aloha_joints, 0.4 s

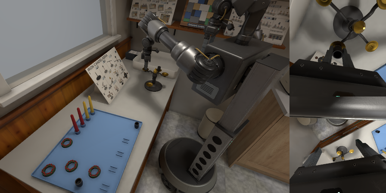R joints 153 3 -84 124 -47 52 -138, 210 14 462, 0 0 -100, -26 97 0, 110. L joints 109 6 -131 77 -55 27 -138, 608 129 171, 0 0 -100, -86 51 0, 28. Torso joints 766. Base. Camera -224 837 766, 58 -50 -64, -61 -79 8
[1.901, 0.102, -2.292, 1.348, -0.958, 0.463, -2.410, 0.26, 2.671, 0.056, -1.459, 2.169, -0.819, 0.911, -2.410, 1.00, 0.766, 0.000, 0.000, 0.000]

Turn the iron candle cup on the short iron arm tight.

[1.858, 0.130, -2.192, 1.321, -1.066, 0.415, -1.974, 0.39, 2.671, 0.057, -1.459, 2.170, -0.819, 0.911, -2.411, 1.00, 0.766, 0.000, 0.000, 0.000]
